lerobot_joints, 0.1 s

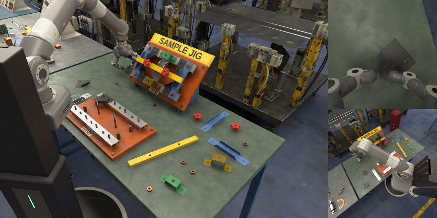R joints 7 58 -11 75 6 45 29, 750 -165 30, 17 -2 -98, 41 -91 9, 20, tips 0 -23 158, 30 125 157, 0 21 160, -30 125 157. Torso joints 839. Base. Camera -686 -563 812, 80 8 -60, 11 -99 1
{"j1.pos": 7.1, "j2.pos": 57.9, "j3.pos": -11.2, "j4.pos": 75.4, "j5.pos": 5.6, "j6.pos": 44.6, "j7.pos": 28.6, "grip.pos": 13, "thumb_x.pos": 0.0, "thumb_y.pos": -22.7, "thumb_z.pos": 157.6, "index_x.pos": 30.3, "index_y.pos": 125.0, "index_z.pos": 156.7, "middle_x.pos": 0.0, "middle_y.pos": 20.7, "middle_z.pos": 160.3, "ring_x.pos": -30.3, "ring_y.pos": 124.6, "ring_z.pos": 157.1, "t1.pos": 839.0, "forward.pos": 0.0, "left.pos": 0.0, "turn_left.pos": 0.0}

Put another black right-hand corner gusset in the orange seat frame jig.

{"j1.pos": 7.3, "j2.pos": 59.4, "j3.pos": -10.9, "j4.pos": 74.8, "j5.pos": 6.4, "j6.pos": 43.1, "j7.pos": 29.1, "grip.pos": 13, "thumb_x.pos": 0.0, "thumb_y.pos": -23.2, "thumb_z.pos": 157.7, "index_x.pos": 30.3, "index_y.pos": 124.8, "index_z.pos": 156.5, "middle_x.pos": 0.0, "middle_y.pos": 20.8, "middle_z.pos": 160.2, "ring_x.pos": -30.3, "ring_y.pos": 124.6, "ring_z.pos": 157.2, "t1.pos": 839.0, "forward.pos": 0.0, "left.pos": 0.0, "turn_left.pos": 0.0}
